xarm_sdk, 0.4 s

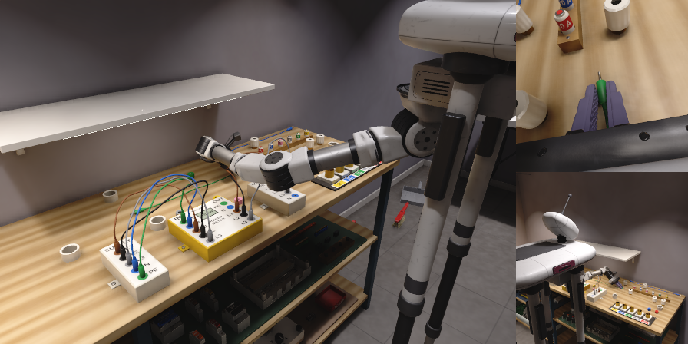R 860 12 15, 1 -81 -58, -100 -1 0, 12. Base. Camera -97 882 611, 64 -63 -43, -70 -71 0
arm.set_servo_cartesian([860.0, 12.0, 15.1, -180.0, -54.5, -89.3])
arm.set_gripper_position(96)
base.move(0.0, 0.0, 0.0)

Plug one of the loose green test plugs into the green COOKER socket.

arm.set_servo_cartesian([854.1, 9.2, 23.4, -179.0, -53.0, -90.1])
arm.set_gripper_position(0)
base.move(0.1, 0.0, 0.0)
